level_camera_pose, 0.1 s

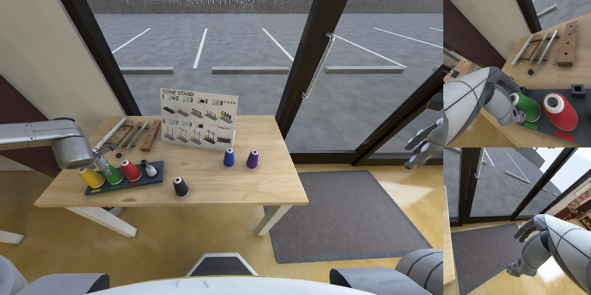R 493 296 240, 0 100 -1, 76 0 65, 60, tips 12 12 134, 26 89 136, 7 89 135, -11 43 71. L -489 530 353, -1 100 0, 74 0 -67, 37, tips 14 -23 134, 26 -76 135, 7 -76 136, -11 -46 60. Base. Camera 639, 0 74 67, 100 0 0
R623574310500600499576500565060t500500500i500500500m500500500r500500500 L378632338499600500574500433037t500500500i500500500m500500500r500500500 B500500500

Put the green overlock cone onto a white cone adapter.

R623574310500600499576500565061t500501500 L378632338499600500574500433038i500499500m500499500
